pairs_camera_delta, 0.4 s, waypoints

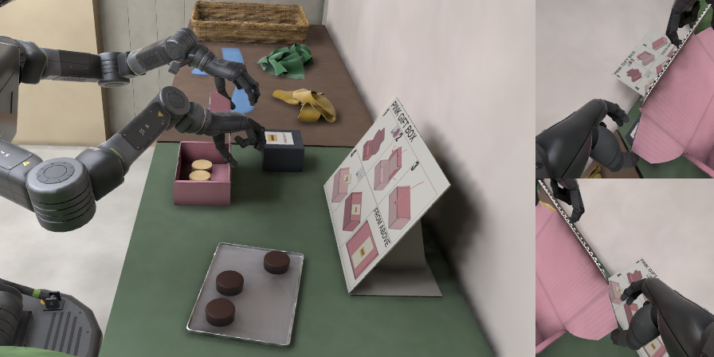R -51 -58 1272, 39 76 53, 79 -57 22, 52, tips 15 13 124, 24 80 125, 7 80 125, -10 40 66, -21 39 59. L -69 -207 1524, 40 81 44, -84 14 52, 53, tips 15 -13 124, 24 -80 126, 6 -81 126, -10 -40 66, -21 -39 60. Base. Camera 760, 6 -86 -50

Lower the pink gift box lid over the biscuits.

R: position x=-33 y=-9 z=+11 rotation rx=+0.2 ry=-0.2 rz=+0.3 grip=+1 thumb thumb_x=+0 thumb_y=+0 thumb_z=+0 index index_x=+0 index_y=+0 index_z=+0 middle middle_x=+0 middle_y=+0 middle_z=+0 ring ring_x=+0 ring_y=+0 ring_z=+0 little little_x=+0 little_y=+0 little_z=+0 | L: position x=-31 y=+8 z=-16 rotation rx=+0.0 ry=+0.0 rz=+0.2 grip=-1 thumb thumb_x=+0 thumb_y=-1 thumb_z=+0 ring ring_x=+0 ring_y=+0 ring_z=+0 little little_x=+0 little_y=+0 little_z=+0 | base forward=+0 left=+0 turn_left=+0.0
